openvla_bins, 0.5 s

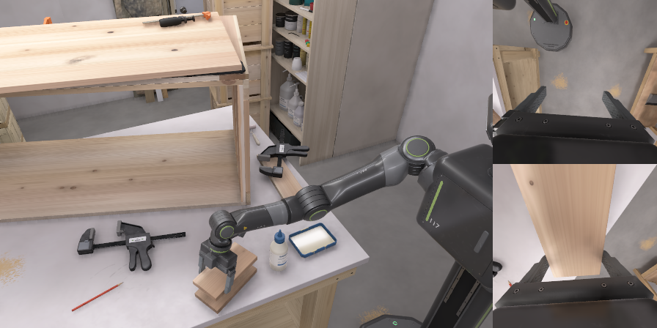R -99 358 1158, -15 89 44, 77 38 -51, 99. L 544 353 691, 2 79 62, 39 56 -73, 110. Camera 1998, -2 -79 -62

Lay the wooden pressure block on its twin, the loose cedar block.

126 143 140 128 128 128 206 128 128 128 128 128 128 255
